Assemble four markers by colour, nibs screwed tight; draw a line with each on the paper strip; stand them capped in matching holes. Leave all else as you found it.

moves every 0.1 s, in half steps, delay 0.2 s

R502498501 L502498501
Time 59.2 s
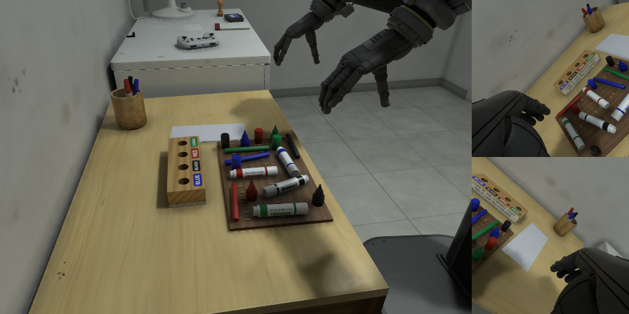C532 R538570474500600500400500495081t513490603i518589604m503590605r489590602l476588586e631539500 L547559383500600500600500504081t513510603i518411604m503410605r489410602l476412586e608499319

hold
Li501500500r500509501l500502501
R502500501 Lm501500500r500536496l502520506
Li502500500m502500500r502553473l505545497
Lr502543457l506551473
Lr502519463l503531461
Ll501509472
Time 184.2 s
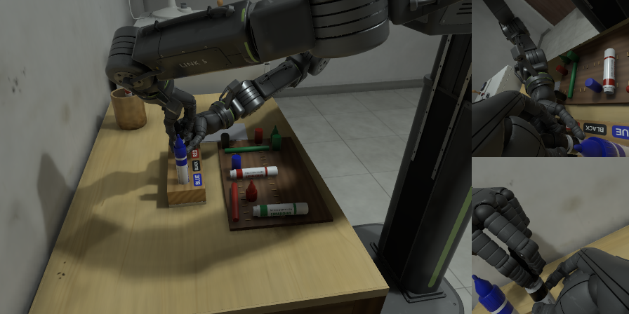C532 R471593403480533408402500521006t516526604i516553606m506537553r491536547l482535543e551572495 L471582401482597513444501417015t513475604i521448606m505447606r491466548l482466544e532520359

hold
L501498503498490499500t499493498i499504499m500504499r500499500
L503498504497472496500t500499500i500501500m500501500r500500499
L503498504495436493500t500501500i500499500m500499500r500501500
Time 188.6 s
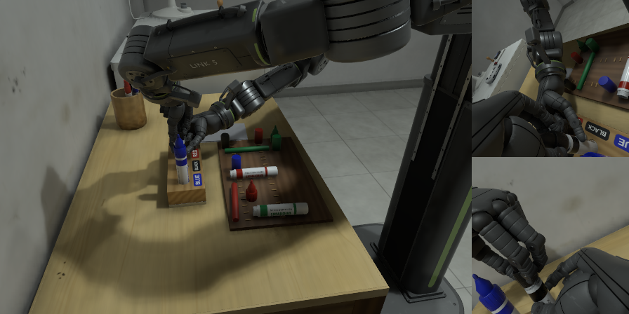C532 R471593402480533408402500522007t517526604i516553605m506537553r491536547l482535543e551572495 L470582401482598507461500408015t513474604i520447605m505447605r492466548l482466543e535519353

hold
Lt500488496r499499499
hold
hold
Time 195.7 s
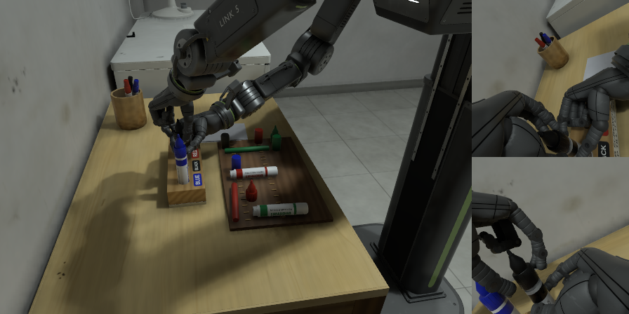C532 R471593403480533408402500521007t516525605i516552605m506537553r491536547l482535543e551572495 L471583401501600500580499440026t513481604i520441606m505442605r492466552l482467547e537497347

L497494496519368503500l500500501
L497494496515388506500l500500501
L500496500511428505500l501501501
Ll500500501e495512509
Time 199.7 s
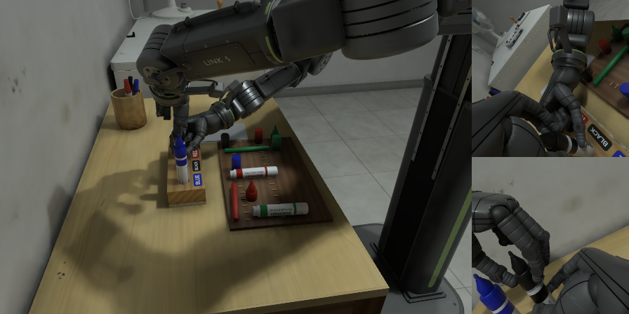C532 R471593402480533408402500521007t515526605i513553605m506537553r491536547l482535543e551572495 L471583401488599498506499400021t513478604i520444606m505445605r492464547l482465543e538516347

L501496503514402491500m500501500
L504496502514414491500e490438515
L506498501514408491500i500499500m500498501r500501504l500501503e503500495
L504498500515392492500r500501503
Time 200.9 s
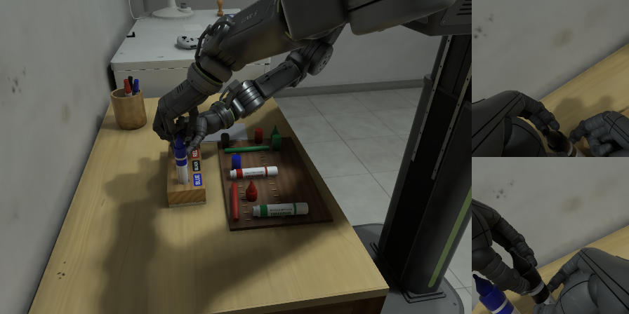C532 R471593403480533408402500521007t514526605i513553605m506537553r491536547l482535543e551572495 L471582401496599514597501526025t513480604i520441606m505442605r492466554l481466547e538510345

Rt501514496i502487496
Rt500504499i500496499 Ll501501502
Rt500499500i500501500
Rt500499500i500501500
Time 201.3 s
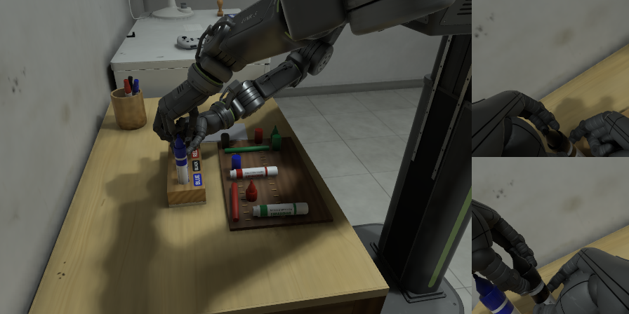C532 R471593403480533408402500521007t514526605i513553605m506537553r491536547l482535543e551572495 L471583401496599514597501526025t513480604i520441606m505442605r492466555l482467550e538510345

Rt501498500i500501500
Rt501498500i500502500
Rt500494500i500506500m500500502r500500501l500500501
Rm500500505r500500503
Rt499496500r500499503l501498504
Rm500500505r500498505l500499503
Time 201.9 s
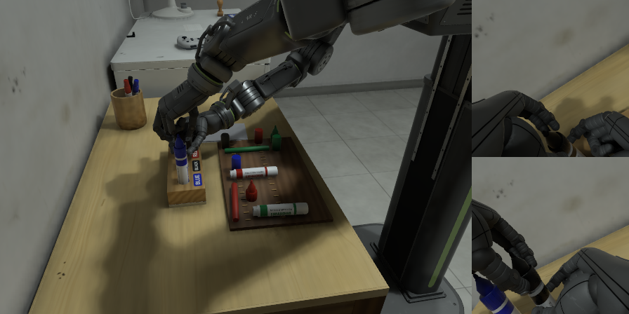C532 R471593403480533408402500521013t514521605i513557606m506537553r491536547l482535543e551572495 L471583401496599514597501526025t513480604i520441606m505442605r492466556l482467550e538510345

Rm500500504
Rm500499504r500501503l500500501
Rr500500502l501500501
Rl501500501
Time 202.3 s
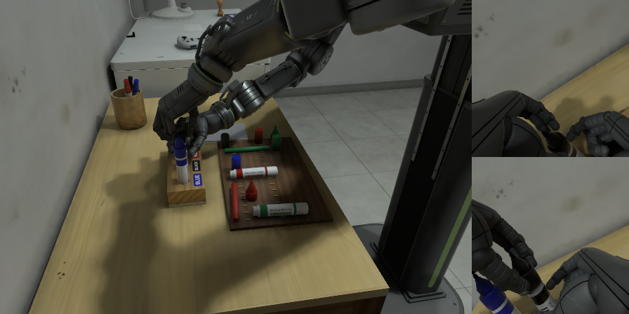C532 R471593403480533408402500521019t513518605i513561606m506537560r491534553l481534547e551572495 L471583401496599514597501526025t513480604i520441606m505442605r492466556l482467550e538510345

Rr500500501l500500501
Rr500500501l500500501
Rl500500501
hold
hold
Rl501500501
hold
hold
R504500500501498503500l500499501
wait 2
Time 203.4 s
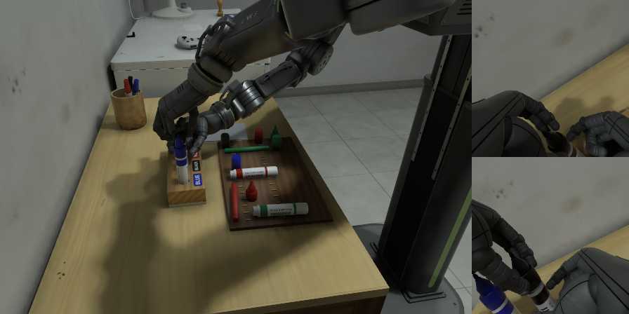C532 R471593403480533408402500521019t513517605i513561606m506536562r491534555l482533550e551572495 L471583401496599514597501526025t513480604i520441606m505442605r492466556l482467550e538510345

R502498501500500500500
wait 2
Rt499505500i500495500
Rt499507500i500494500
Ri500493500
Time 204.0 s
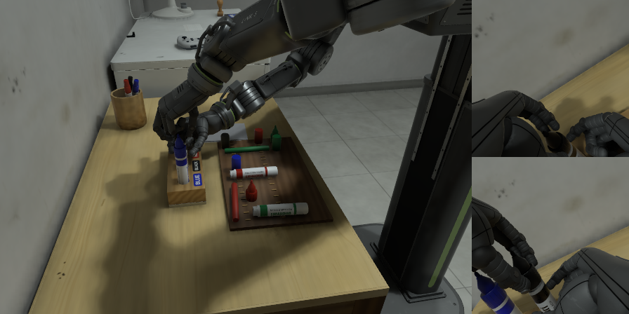C532 R472594402480533408402499521019t513517605i513561606m506536562r491534555l482533551e551572495 L471583401496599514597501526025t513480604i520441606m505442605r492466556l482467550e538510345

Rt500506500i500493500
Rt500506500i501493500
Rt500503499i500496499
Rt501510496i502489496m500500499r500500499l501500498
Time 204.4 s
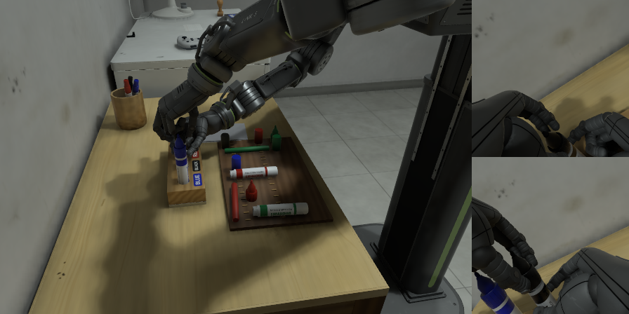C532 R471593402480533408402499521009t513524605i512555606m506536562r491534555l482533551e551572495 L471583401496599514597501526025t513480604i520441606m505442605r492466556l482467550e538510345

Rt502517494i503482493m500500497r500500497
Rt502521493i504480492l501500498
Rt502520493m500500497l501500498
Ri503480492m500500497r500500498l501500498
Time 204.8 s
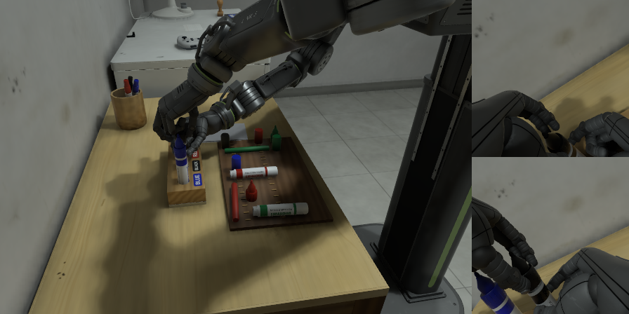C532 R471594402480533408402499521007t513525605i513553606m506536562r491534555l482533550e551572495 L471583401496599514597501526026t513480605i520441606m505442605r492466556l482467550e538510345

Rr500500498l500500498
Rm500500497r500500498l500500498 Lt500501500
hold
Ri497479491m500500497r500500498l500501498 Lt500499500i500502500
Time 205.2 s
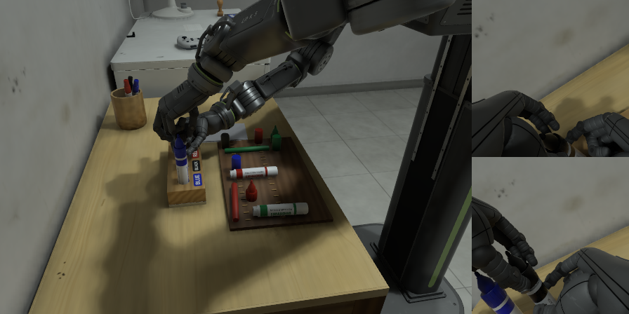C532 R472594402480534408402499521006t514526604i518553606m506536558r491534552l483533547e551572495 L471582401496599514597501526026t513480605i520441606m505442605r492466556l482467550e538510345

L502498501500502500500t500495500i500507500m500504500
Rt502520493m500501498r500501498 L502498501498504499500
L502498501498510499500t500500499i500507499m500505500
Rl500501499 L500498500496518498500t500501499i500507499m500505500
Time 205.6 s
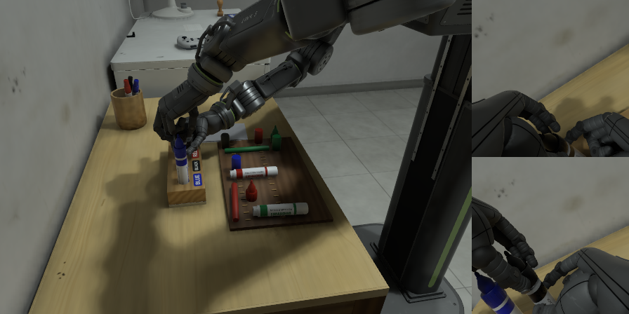C532 R472594402480534408402499521006t514526605i519552606m506536554r492534549l482534544e551572495 L471582401496599514597501525022t513479605i520445606m505444605r492466556l482467550e538510345

L500498500494544499500t500501500i500506500m500505500
Rt502520493r500501499 L501500503489582499500i499500500m500505500
L503500504486604502500m500503500e500458496
L503500504485608503500t500494499i499503499m500501499
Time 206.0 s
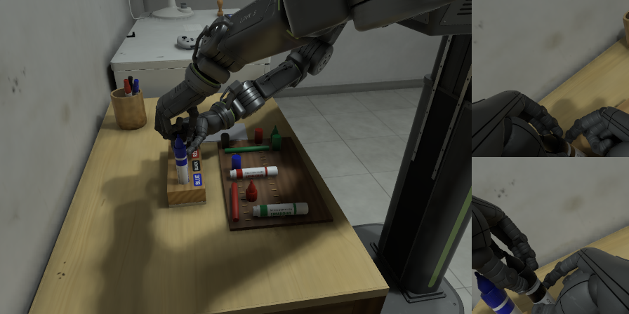C532 R472594402480534408402499521007t515525605i519552606m506537553r492535548l482535543e551572495 L471582401499599511600500509017t513481604i520452606m505449605r492466556l482467550e539509344

L504498502486602506500t500488497i499507498m500502498r500500498l500500498
L501496503488594510500t500485496i499510497m499504498e492486507
Rt503521492r500501499 L499496502490588511500t500487497r500500497l501500498e506538492
L502496501492586512500m500505498l501500498
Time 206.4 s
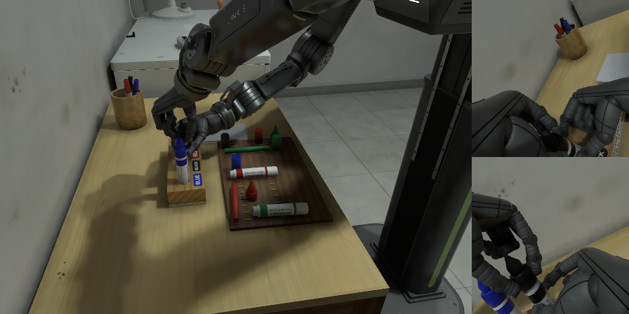C532 R472594402480534408402499521007t516525605i519551606m506537553r492535548l482535543e551571495 L471583401502600502586499450015t513479604i520451606m505450605r492466555l482467549e538501344

L507498499492598512500r500500498
L509498500493614514500i498508497r500500498l500500498
L509500500495626518500
L508500497500632518500i498509497r500500498l500500498e478556552
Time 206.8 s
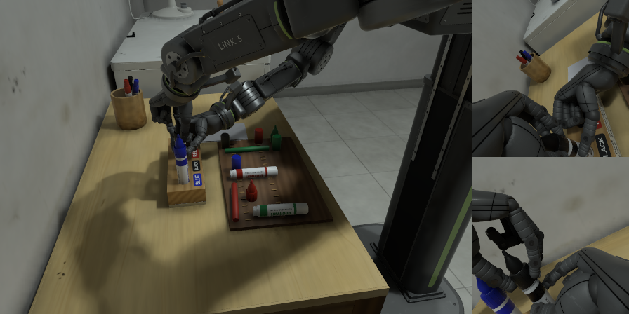C532 R471594402480534408402499521007t517525605i520552606m506537553r492536547l482535543e551572495 L471583401495600496549499413015t513478604i521451606m505451605r492466552l483467547e540508343

L506500496503634520500
L507500495506634519500r500500498l500500498e456520590
Rt502520492i497478490 L506498496506604514500e461508581
L505498498504562506500
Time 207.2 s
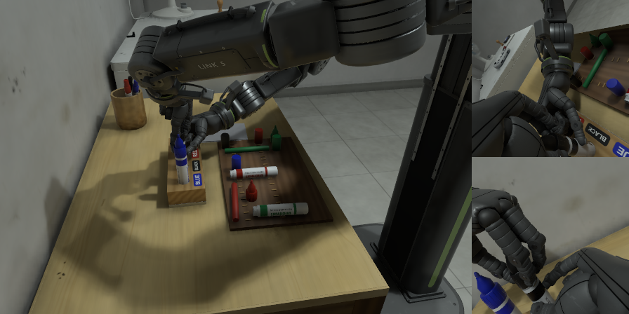C532 R471594402480534408402499521007t517526604i520553606m506537553r492536547l482535543e551572495 L471583400483598504476500403015t513478604i521451606m506450605r492466550l482467545e537519349

Lr500499499l500499499
hold
hold
hold
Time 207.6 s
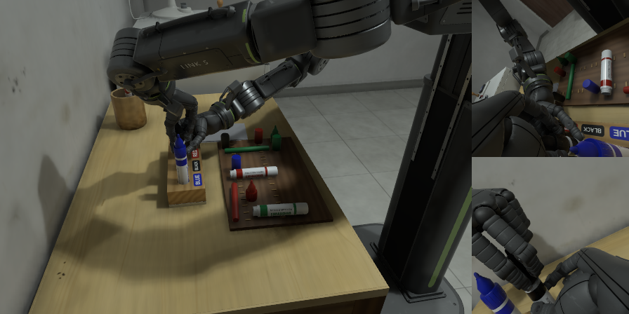C532 R471593402480534408402499521007t517526604i518553606m506537553r492536547l482535543e551571495 L471583401482597513443500418015t513478604i521451606m506450605r492466549l482467544e532519359

L504498500498488499500t500493498i498506498m500504499l500499500
L504498502497472496500t500498500i500502500m500501500l500499500
L504498502496436491500t500501500i500499500m500499500l500501500
Rt503519493i499478491 L504498502494402486500t500501500i500499500m500499499l500501500e533488431
L502498501496378482500t500502499i500498499m500499499
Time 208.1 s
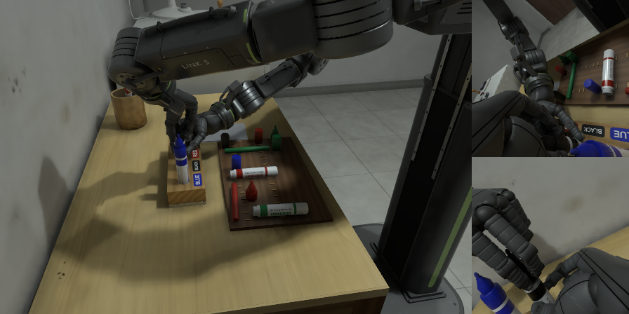C532 R471593402480533408402499521006t517526604i517553606m506537553r492536547l482535543e551572495 L471583401482598512447500415016t513478604i521450606m506449606r492466548l482465543e533519358

L502498501498370481500t500503500i500498500m500498500e530460437
Ri497477489 L503498504505370482500t500504500i500493499m500494500r500500502l500500501
L503498504509372482500t500502500i499491499m499493499r500501503e506422476
Ri499478490 L503496504512386486500t500499500i498492499m499496500l501501504
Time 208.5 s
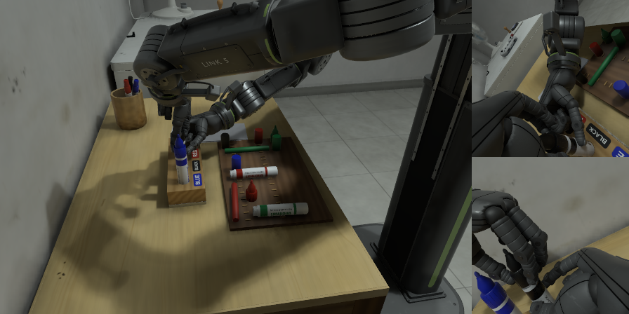C532 R472594402480534408402499521007t519526604i521553606m506537553r492536547l482535543e551572495 L471583400488599498507499400021t512480604i522447606m506447605r492466548l482466543e538516346

Ri503482493 L502496501512402490500i498497499r499499504
L504496502511416492500i499501500r500499503e484436523
L506498501514412491500t500499500r500500503l500500501e504502493
L504500500515396492500i500502501r500501502l500500501
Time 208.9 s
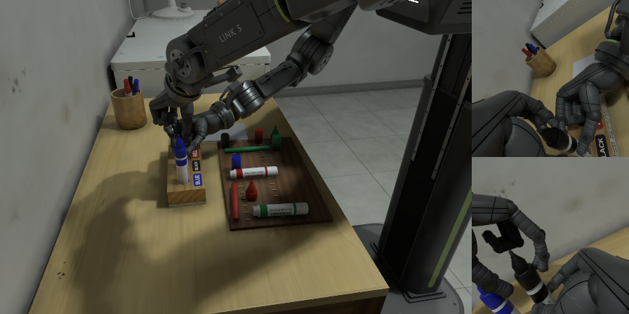C532 R471593403480533408402499521007t516525604i513552605m506537553r492536547l482535543e551571495 L471583400498600497564499423029t512482604i520439605m505441605r492466551l482467546e538501345

L500498496518378496500r500500502l500500501e514564482
L496494495519368503500r500500501l500500501
L497494496517388506500l500500501
L500496500511430505500l500500502
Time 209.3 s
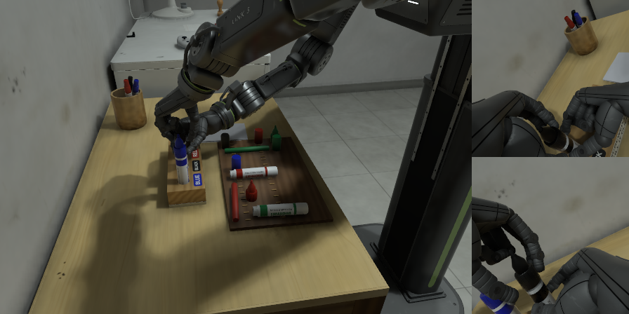C532 R471593402480534408402499521007t516525604i513553605m506537553r492536547l482535543e551572495 L472583400503600506597498476027t513480604i520441606m505441605r492466555l482467548e539504343

Rt503520493i503481493 L502498501505468503500
hold
hold
hold
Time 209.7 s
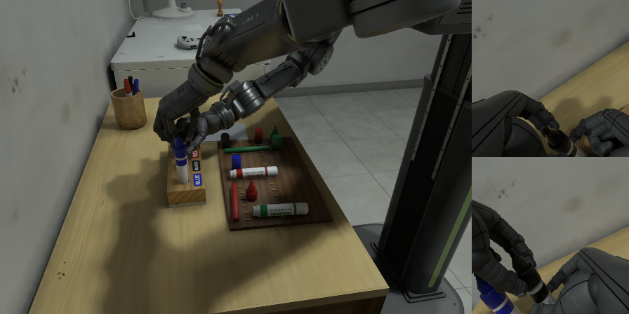C532 R471593403480533408402499521007t516526604i513553605m506537553r492536547l482535543e551572495 L471583400496599514597500525027t513480604i520441606m505441605r492466555l482467550e539510344

Rt503515496i503485495 L502498501
Rt501505499i501495499
Rt500499500i500501500
Ri499501500
Rt500498500i499501500
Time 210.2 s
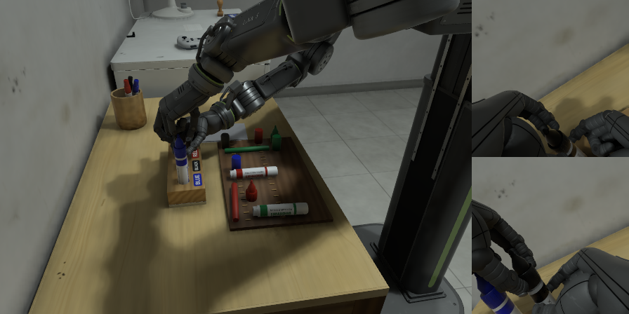C532 R471593403480533408402499521007t515525605i513553606m506537553r492536547l482535543e551572495 L471583400496599514597500526027t513480604i520441606m505441605r492466555l482467550e539511344

Rt501498500i500502500
Rt500495499i500505499m500500501r500499501l500500501
Rt499494499i500506499m500498503l500499503
Rt498496500m500499506r500498505l500499502
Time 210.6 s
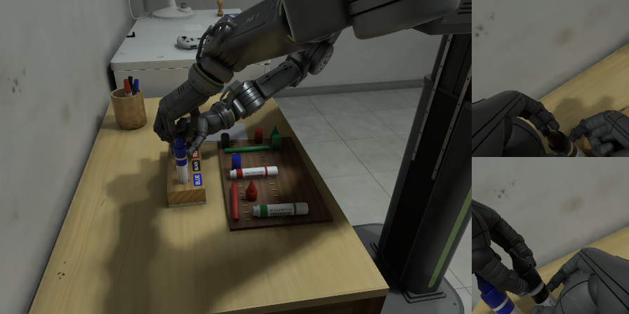C532 R472593402480533408402499521010t514523605i512556606m506537553r492536547l482535543e551572495 L471583400496599514597500526027t513480604i520441606m505441605r492466555l482467550e539511344

Ri500502500m499500507r500499504l501499504
hold
Rm500501503r500500502l501499503
Rm500500502
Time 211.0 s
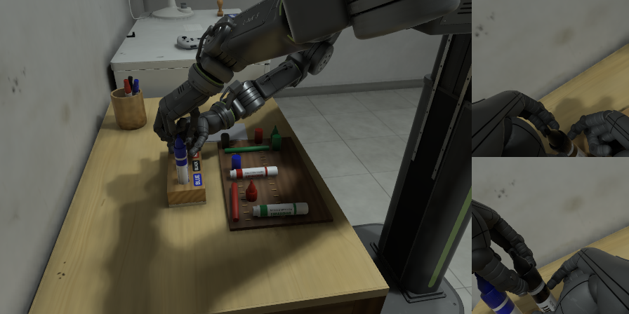C532 R472593402480533408402499521018t513518604i512561605m506536559r492534551l482533546e551571495 L471583400496599514597500526027t513480604i520441606m505441605r492466555l482467550e539511344

Rr500500502
Rl500500501
Rr500500502
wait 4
R502498501500502500500
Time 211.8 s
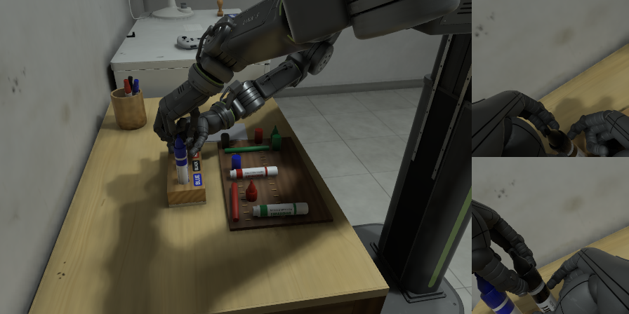C532 R472593402480533408402499521019t513518605i512562605m505536562r492534555l482533550e551571495 L471583400496599514597500526027t513480604i520441606m505441605r492466555l482467550e539511344

hold
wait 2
Rt499505500i500495500
hold
Rt500505500i500495500
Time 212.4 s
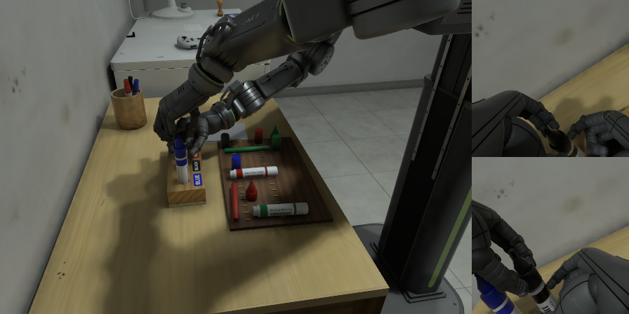C532 R471593402479534408402499522019t513518605i512562605m505536562r492534555l482533550e552572494 L471583400496599514597500526027t513480604i520441606m505441605r492466555l482467550e539511344

Rt500505500i500495500
Rt500504500i500495500
Rt500504500i500495500
Rt500504499i500496499
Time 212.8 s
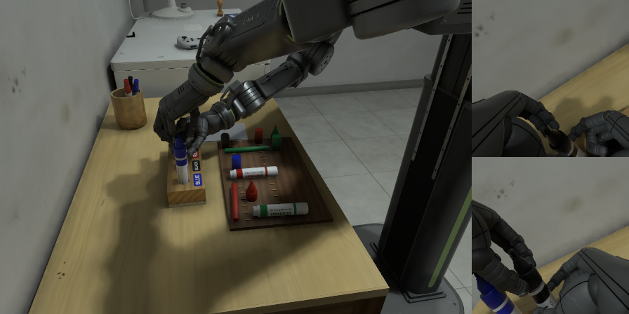C532 R471593402479534408402499522010t513524605i513556605m505536562r492534555l482533550e552572494 L471583400496599514597500526027t513480604i520441606m505441605r492466555l482467550e539511344

R502500501t501511496i502489496m500500498r500500499l500501499
Rt502518493i503483493m500500497r500500497l500500498
Rt502519493i503482493l501500498
Rm500500497r500500498l501500498
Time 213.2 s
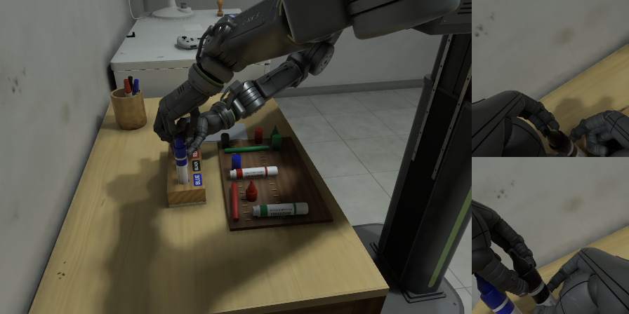C532 R471593402479534408402499522007t513525605i513554605m505536562r492534555l482533549e552572494 L471583400496599514597500526027t513480604i520441606m505441605r492466555l482467550e539511344

Rr500500498l501500498
Rm500500497r500500498l500500498
Rr500500498l500500498
hold
Rm500500498r500500498l500501498
hold
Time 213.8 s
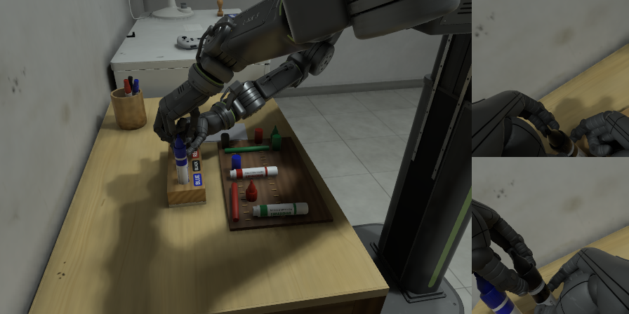C532 R471594402479534408402499522006t513526604i513553605m505536556r492534550l482533545e552572494 L471583400496599514597500526027t513480604i520441606m505441605r492466555l482467550e539511344

L503498504
Rm500501498r499501499l500501499 L502500505e494494508
Le494494508
L502498505
hold
Rr500501499
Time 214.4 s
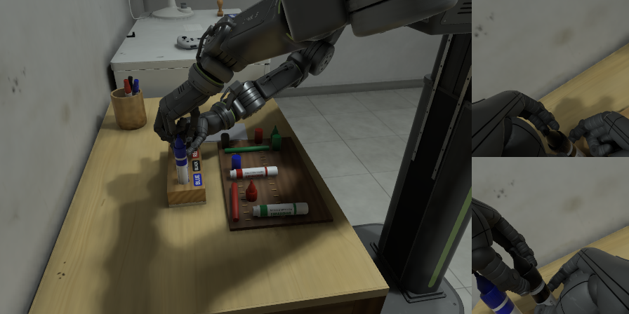C532 R471594402479534408402499522007t513526604i513553605m505537553r492535548l482535543e552572494 L471583401496599514597500526027t513480604i520441606m505441605r492466555l482467550e538510345

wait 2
L502500501498502499500t500496500i500506500m500505500
L502500501498506499500
L501498503498514499500t500496501i500506500m500506500
L501498503496526500500t500496501i500507500m500506500
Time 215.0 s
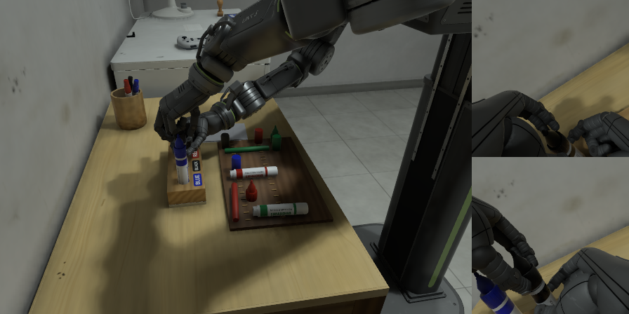C532 R472594402479534408402499522007t513526604i513553605m505537553r491536547l482535543e552572494 L471583401496599514597500526025t513480604i520443606m505442606r492466555l482467550e538510345

L501498503491560500500t500498500i500501500m500506500
L501500503487592500500t500496499i500503499m500501499e501464494
R502498501 L503500504486606502500t500491497i499505498m500502498r500500499l500500499
L503498504487604504500t500486496i499508497m500505497r500500497l501500498
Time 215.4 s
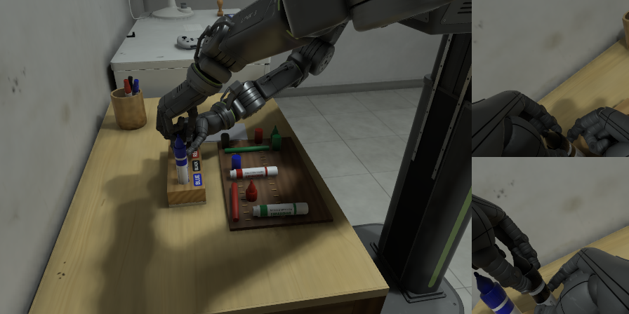C532 R472594403479534408402499522007t513526604i513553605m505537553r491536547l482535543e552572494 L471583401499599512599500510016t513477605i520447606m505448606r492466555l482467550e539508344

L501498503487598507500t501486495i499509497m500507497
L499498502488590510500t501487496l501500498
L499496502490586511500r500500498l501500498
L504496502492586512500r500500498
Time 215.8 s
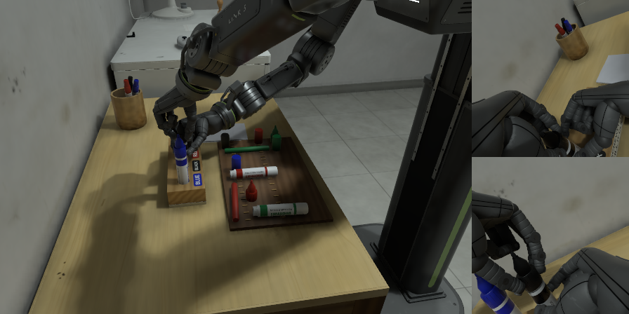C532 R472594402479534408402499522007t513526604i513553605m505537553r491536547l482535543e552572494 L472583402502600503587499451014t512475604i521448606m505447605r492466553l482467548e538500345

L506498501494600512500r500500498l500500498
L507498499494616517500
L506498501497628519500r500500498l500500498
L506498501501634521500e476552555
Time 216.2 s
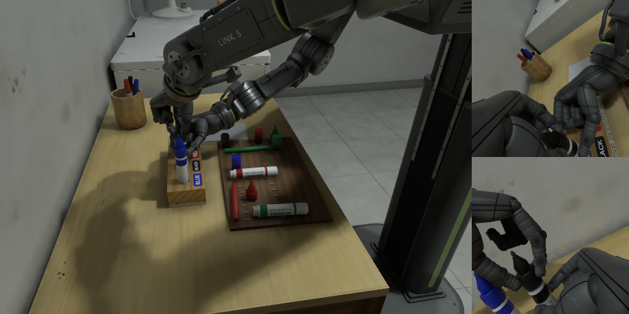C532 R472593402479534408402499522007t513526604i513553605m505537553r491536547l482535543e552572494 L471583401496600497552499415014t513475604i521448606m505448605r492466551l483467546e539508344

L504498500503636520500
L504498500506628519500r499499498l500499499
L504498500506592514500
hold
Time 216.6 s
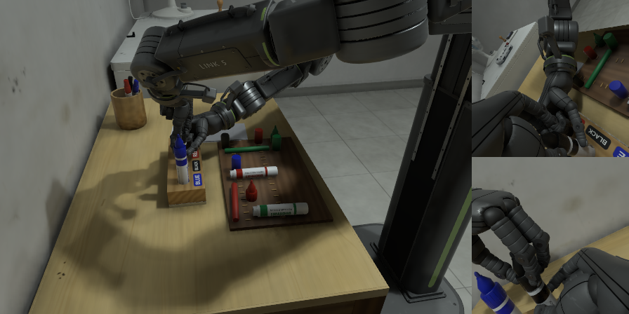C532 R472594402479534408402499522007t513526604i513553605m505537553r491536547l482535543e552572494 L471583401485599503480500402014t513475604i521448606m505448605r492466549l483467545e536518351

hold
Lt502487496r500499499l500499499
hold
hold
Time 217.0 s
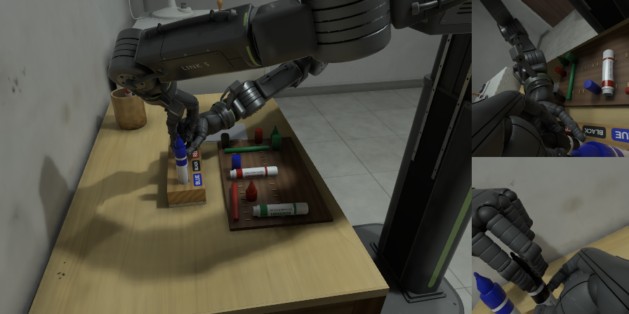C532 R472593403479534408402499522007t513526604i513553605m505537553r491536547l482535543e552572494 L472583401482597513443501418014t513475604i521448605m505448605r491466548l482466544e533521359

L501498503498488499500t500493499i499504499m500503499
L501498503497472496500t499500500i500501500m500499500r500501500l500501501
L501498503496436491500t500501500i500499500e519488454
L501498503496404487500t500501500i500498500m500498500
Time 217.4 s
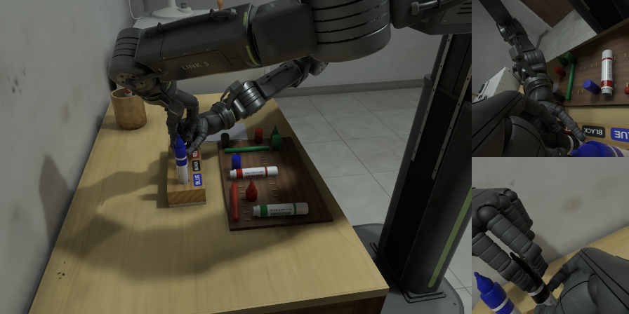C532 R472594402479534408402499522007t513526604i513553605m505537553r491536547l482535543e552572494 L472583401482598512444500417015t513475604i521448606m505448605r491465547l482465543e533520359

L501498503497380483500t501502500i500497500m500498500
L501496503500370482500t501503500i500497500m500497500e527460438
L501496503505370482500t500504500i499495500m500496500r500500503l501500501
L501496503508372484500t500502500l501500503
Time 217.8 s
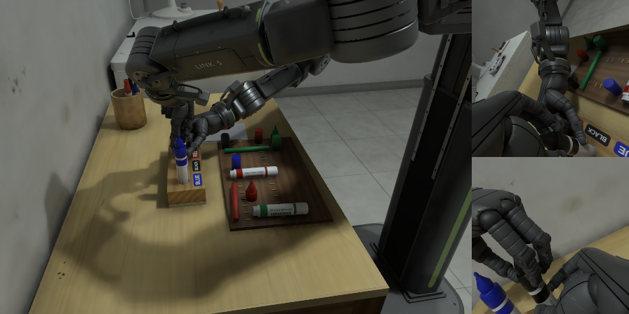C532 R472594402480534408402499521007t513526604i513553605m505537553r491536547l482535543e552572494 L471583401485599501488499401019t513477605i521446606m505445606r492466547l481466544e537518350

Re498498499 L501496503511384488500i499498500r500500506e490408502
L504496502512398490500l501502503e486416513
Re496498498 L505498503514408491500r500501503l500502503e495462506
Re495498497 L505500503516402490500r500500502l500501502e512530486
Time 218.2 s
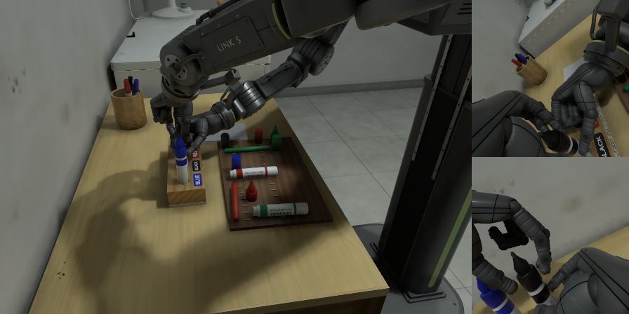C532 R472594402479534408402499522007t513526604i513553605m505537553r491536547l482535543e552572495 L471583401497600496559499419027t513480605i520441606m505441606r492466551l482466546e539506344

L500498500517386493500r500500502
L498496495519372498500l500499501
L496494494519368503500
L497494496515400506500
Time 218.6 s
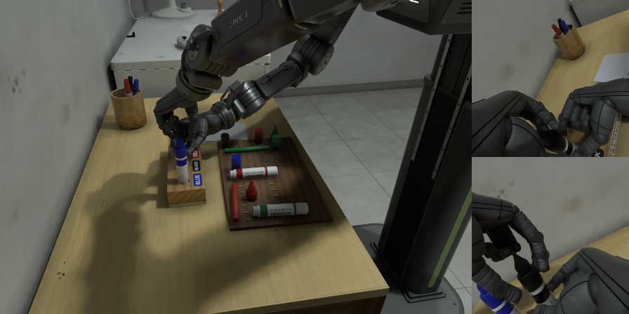C532 R472594402479534408402499522007t513526604i513553605m505537553r491536547l482535543e551572495 L472584402504600504593498464027t513480605i520441606m505441606r492466555l482468549e539505343

L500496500509442505500
hold
hold
hold
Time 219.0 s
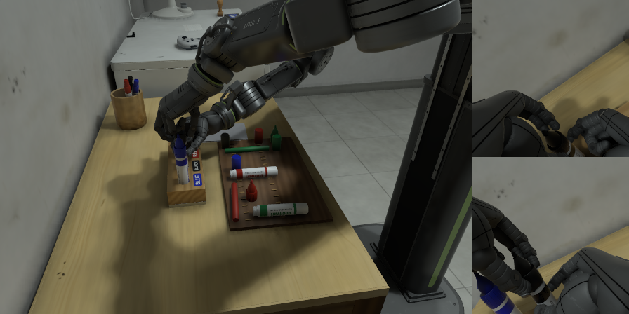C532 R472594403479534408402499522007t513526604i513553605m505537553r491536547l482535543e551572495 L471583401496599514597500523027t513480605i520441606m505441606r492466555l482467550e540514344

hold
L502498501498504499500t500495500i500506500m500506500
L502498501498508499500t500494500i500507500
L502498501498514499500t500494500i500507500m500506500
L502500501496526500500t500499499i500505499m500506499e499486497
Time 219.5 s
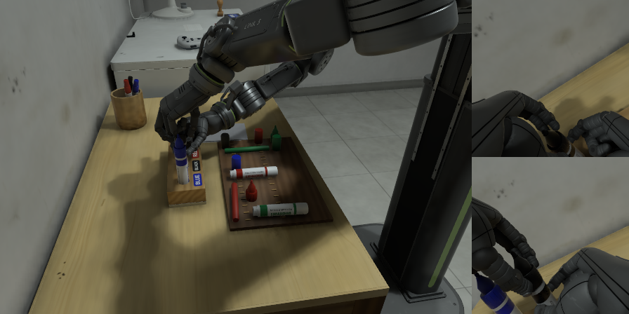C532 R472594402479534408402499522007t513526604i513553605m505537553r491536547l482535543e551572495 L472583401496599514597500526024t513479605i520442606m505442606r492466555l482467550e540514344

L501500503491558500500t500498499i499503499m500502499
L500500504485592499500t500492498i499505498m500503498r500500499
L501500503484610501500t500486497i499506498m500504498r500500498l501500498e497450496
L503498504485612503500t500484496i499508498m500506498r500500497
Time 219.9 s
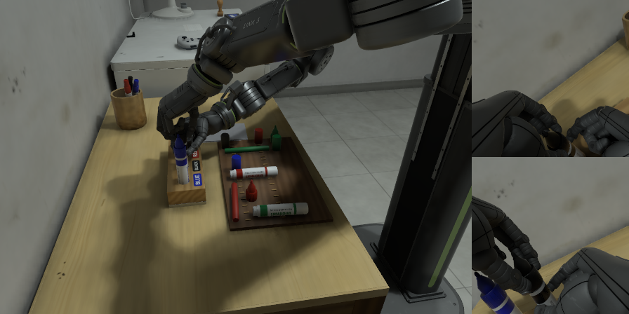C532 R472594402479534408402499522007t513526604i513553605m505537553r491536547l482535543e551572495 L471583401498599512599500510017t513477605i520448606m505448606r492466555l482467550e540512343

L501498503487608507500
L501498503490600511500t501487496i498509497m500507497r500500498l501500498
L499498502491598513500r500500498e506548496
L501498503492604516500r500500498l500500498
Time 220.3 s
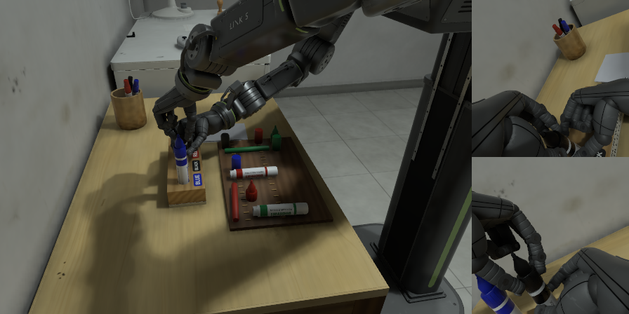C532 R472593402479534408402499521007t512526604i513553605m505537553r491536547l482535543e552571494 L472583401503600503590499455014t513474605i521447606m505447606r492466553l482467548e539504343

L506498501492618516500
L507498499495628518500r500500498l500500498
L506498501499634520500
L506500501503634520500e464534574
